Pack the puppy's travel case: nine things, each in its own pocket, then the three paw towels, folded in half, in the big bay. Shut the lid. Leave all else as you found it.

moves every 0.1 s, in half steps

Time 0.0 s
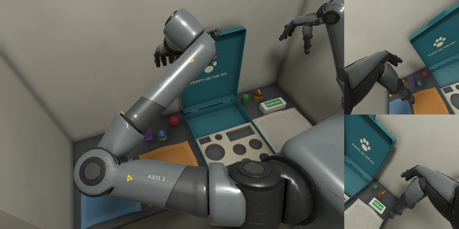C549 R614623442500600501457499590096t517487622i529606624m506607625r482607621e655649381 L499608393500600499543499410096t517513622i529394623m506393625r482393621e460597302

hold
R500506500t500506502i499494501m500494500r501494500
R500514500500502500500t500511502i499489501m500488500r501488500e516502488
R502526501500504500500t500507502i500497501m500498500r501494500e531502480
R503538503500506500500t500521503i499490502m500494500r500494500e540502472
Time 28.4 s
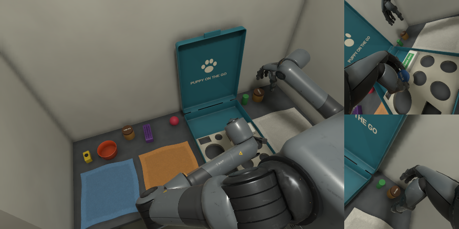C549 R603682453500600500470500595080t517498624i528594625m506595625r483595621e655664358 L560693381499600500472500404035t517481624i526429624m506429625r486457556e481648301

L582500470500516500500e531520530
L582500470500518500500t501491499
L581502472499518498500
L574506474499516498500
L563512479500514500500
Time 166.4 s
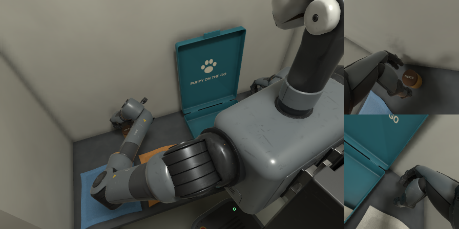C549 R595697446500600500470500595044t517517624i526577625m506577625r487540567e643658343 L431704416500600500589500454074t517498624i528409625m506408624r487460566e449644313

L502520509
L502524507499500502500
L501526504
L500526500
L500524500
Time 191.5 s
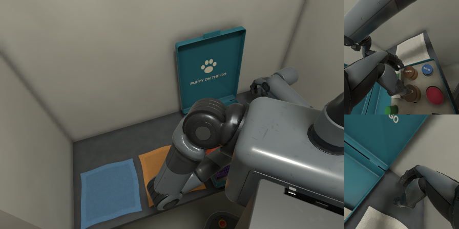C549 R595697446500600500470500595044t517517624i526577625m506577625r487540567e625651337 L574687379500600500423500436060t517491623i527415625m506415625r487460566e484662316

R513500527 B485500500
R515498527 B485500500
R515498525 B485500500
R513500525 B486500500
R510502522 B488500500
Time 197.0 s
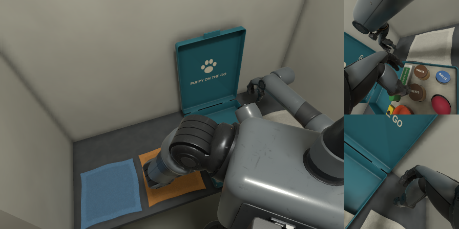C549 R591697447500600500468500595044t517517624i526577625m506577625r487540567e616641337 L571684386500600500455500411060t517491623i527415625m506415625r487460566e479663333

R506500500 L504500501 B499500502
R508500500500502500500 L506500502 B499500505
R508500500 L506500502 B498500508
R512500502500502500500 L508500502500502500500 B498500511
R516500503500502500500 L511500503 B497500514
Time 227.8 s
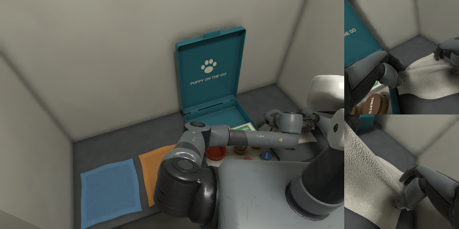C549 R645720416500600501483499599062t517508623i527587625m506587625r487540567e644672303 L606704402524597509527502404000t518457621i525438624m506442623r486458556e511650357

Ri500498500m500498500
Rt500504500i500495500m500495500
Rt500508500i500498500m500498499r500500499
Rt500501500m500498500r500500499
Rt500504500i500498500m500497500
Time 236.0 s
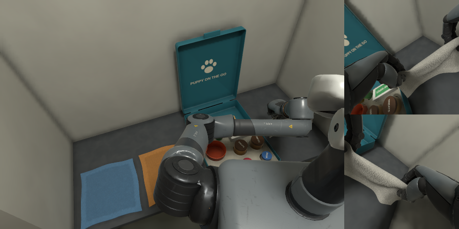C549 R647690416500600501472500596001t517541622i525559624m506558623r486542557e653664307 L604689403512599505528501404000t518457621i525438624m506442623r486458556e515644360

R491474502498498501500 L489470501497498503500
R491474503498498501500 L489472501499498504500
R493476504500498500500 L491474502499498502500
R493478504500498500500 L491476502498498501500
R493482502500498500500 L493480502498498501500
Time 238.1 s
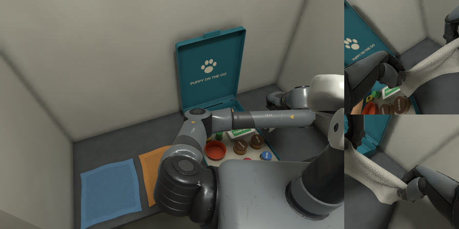C549 R644682417500600500469500595001t517541622i525559624m506558623r486542557e654662310 L601679403510599503531500405000t518457621i525439624m506442623r486458556e513640362

hold
R498498501 L496498499
R494496500 L494496500e491488508
R490492499 L489492501e488482513
R485490500 L485490500e484484512
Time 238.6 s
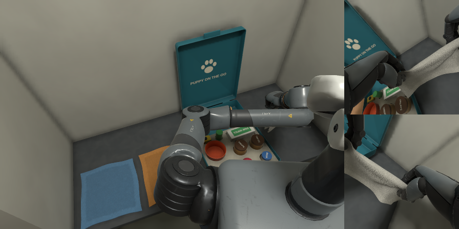C549 R642681417500600500469500595001t517541622i525559624m506558623r486542557e653662311 L599678403510599503531500405000t518457621i525439624m506442623r486458556e512638364

R481488501 L482488499e481492507
R477488499 L478488498e478496504
R473488498500502500500 L473488498e474498505
R470486497 L469486499
R466490496 L464488495
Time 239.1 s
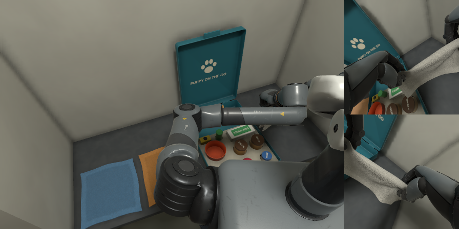C549 R635678417500600500470500595001t517541622i525559624m506558623r486542557e652662312 L592675403510599503531500405000t518457621i525439624m506442623r486458556e505637365

R460492494 L460492494
R456494493 L457496491
R455498491 L455498491499500502500
R455500489499500502500 L453498490
R453500488 L453500488e455500497
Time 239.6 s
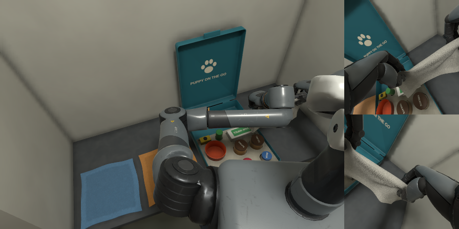C549 R623677414499600500470500595001t517541622i525559624m506558623r486542557e649665312 L580674400509600503531500405000t518457621i525439624m506442623r486458556e494639365

R455500491 L453500488499500502500
R455500491 L453500490
R453500490 L455500491
R453500488 L455500489
R455498489499500502500 L453500488499500502500
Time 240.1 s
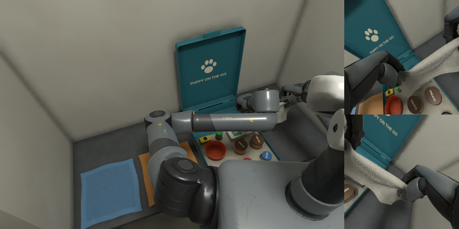C549 R610677411499600500470500595001t517541622i525559624m506558623r486542557e646667312 L567674397509600503531500405000t518457621i525439624m506442623r486458556e481640362

R455500489 L453500488
R455500491 L453500490e456494487
R455500491 L453500490499500502500e456492487
R453500490 L453500488e457494483
R453498488 L455500489e458496481
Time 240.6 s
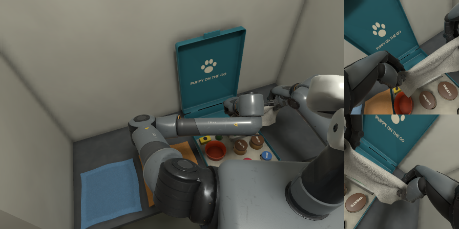C549 R597677408498600499470500595001t517541622i525559624m506558623r486542557e642669313 L554674394508600502530500405000t518457621i525439624m506442623r486458556e469639358

R455498489499500502500 L455500489499500502500e458494481
R455500491 L453500488e458492479
R457500491 L455498491
R457500489 L457500491499498502500
R463500491 L461500490
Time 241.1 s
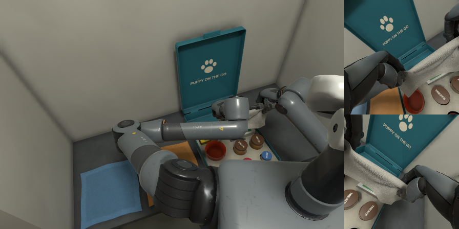C549 R585677406498600499470500595001t517541622i525559624m506558623r486542557e637671315 L542674391507600502531500405000t518457621i525439624m506442623r486458556e457637352

R467500492499500502500 L465500492499500502500
R471500493 L471500493
R475498494 L475500494
R478498496 L479500494
R483500495 L483500495
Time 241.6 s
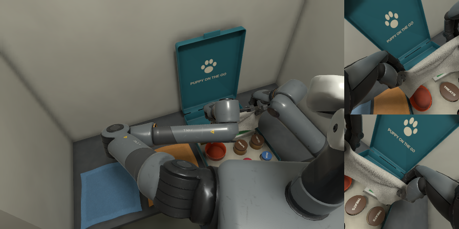C549 R578677404497600499470500595001t517541622i525559624m506558623r486542557e633671317 L535674389507600502531500405000t518457621i525439624m506442623r486458556e450635347

R487500496 L487500496
R492500498 L490500499
R496500499
L498500499
hold
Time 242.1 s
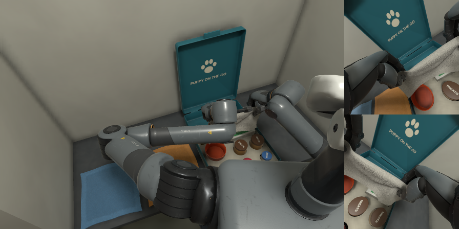C549 R576677403497600499470500595001t517541622i525559624m506558623r486542557e632672317 L533674389507600502531499405000t518457621i525439624m506442623r486458556e448634345

hold
hold
hold
hold
hold
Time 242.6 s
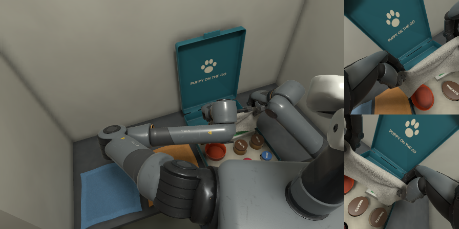C549 R576677403497600499470500595001t517541622i525559624m506558623r486542557e632672317 L533674389507600502531499405000t518457621i525439624m506442623r486458556e448634345

hold
hold
hold
hold
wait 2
R500504500 L500502500
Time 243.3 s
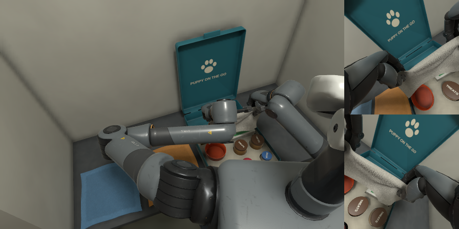C549 R576677403497600499470500595001t517541622i525559624m506558623r486542557e633672317 L533674389507600502531500405000t518457621i525439624m506442623r486458556e448634345

R500508500501498498500 L500508500
R500512500501498496500 L498514499
R498516499501500496500 L498516499e495498496
R496520499501500496500 L498520499
R496524501502500494500 L498524499502500499500
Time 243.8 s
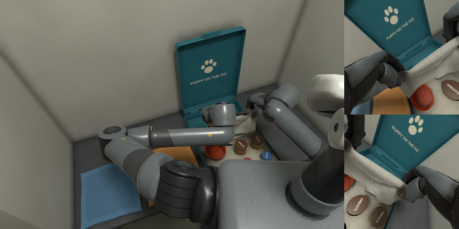C549 R576681403500600500469500595001t517541622i525559624m506558623r486542557e633672316 L533679389507600502531500405000t518457621i525439624m506442623r486458556e448635344

R498526499502500492500 L499528498
R498526499502500492500 L498528499501500498500
R496528499502500494500 L498526499
R496528501502500494500 L498526501501502498500
R495526503504500493500 L496524505
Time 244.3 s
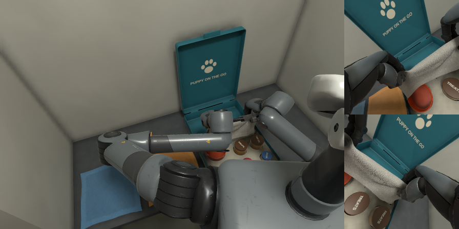C549 R575689404507600502469500595001t517541622i525559624m506558623r486542557e633673315 L533686389509600503530500405000t518457621i525439624m506442623r486458556e447637342

R496522505504500493500 L496522507501500498500
R496522507502498494500 L495520511
R495518511501498496500 L496516513
R494516515 L495512517
R493512517 L494512521
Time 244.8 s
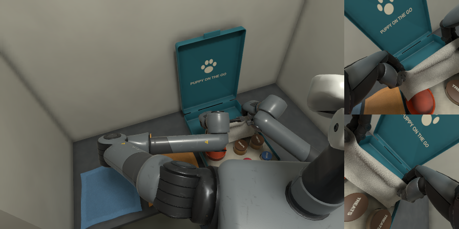C549 R574694407511599503468500595001t517541622i525559624m506558623r486542557e631673316 L531691393509600503530500405000t518457621i525439624m506442623r486458556e447638341

R494510521 L491510524e497492503
R493508523 L490508526
R493508525 L490506526
R493508525 L493508525
R491508524 L493508525
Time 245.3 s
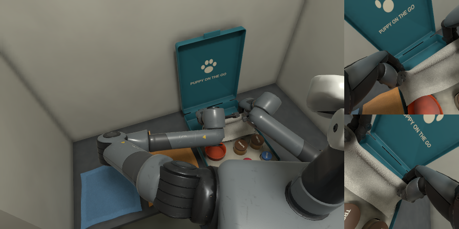C549 R572696413511599503468500595001t517541622i525559624m506558623r486542557e629672320 L529693400509600503530500405000t518457621i525439624m506442623r486458556e447637342

R491508522 L493510525
R493508525 L491510522
R493510525 L493512523
R493512523 L493514523
R493512523 L493514523
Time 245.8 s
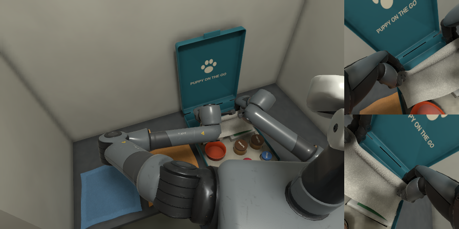C549 R570699419511599503468500595001t517541622i525559624m506558623r486542557e625670324 L527696406509600503530500405000t518457621i525439624m506442623r486458556e447638342

R494514521499500502500 L492516521499500502500
R494514521 L494516521
R494514521501502502500 L494516521501500502500
R494514521 L493516523
R493514523499500502500 L494516521499500502500e508498509
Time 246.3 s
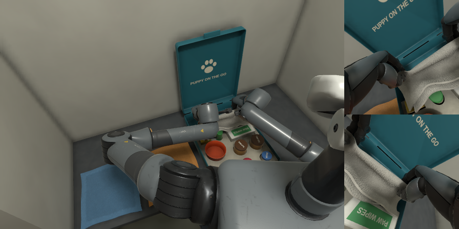C549 R567703426509600503469500595001t517541622i525559624m506558623r486542557e622669328 L525701413507600503530500405000t518457621i525439624m506442623r486458556e449639343

R493516523 L494516521
R494516521499500502500 L494518521499500502500
R494516519 L492520519
R494516519501500502500 L493518517499500502500
R495516517 L495518517
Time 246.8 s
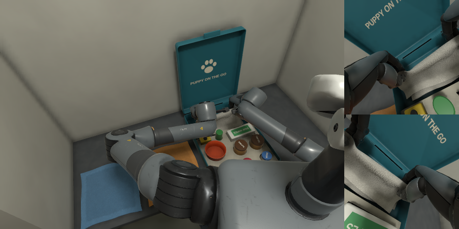C549 R565708432508600503469500595001t517541622i525559624m506558623r486542557e618666331 L523706418506600502530500405000t518457621i525439624m506442623r486458556e451640345

R495512515499500502500 L495516515
R496512513e502488515 L495512511
R497510510e510488516 L496508507499500502500
R500504506e509490511 L498506506
R501502502 L501502504
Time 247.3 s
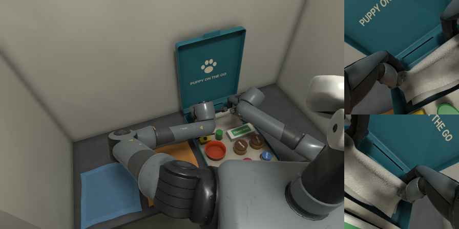C549 R565710434507600502469500595001t517541622i525559624m506558623r486542557e618664335 L522709421505600501530500405000t518457621i525439624m506442623r486458556e453641346

L499500502
hold
hold
hold
R500500500 L500502500
R499502502498500501500 L500502500498500499500
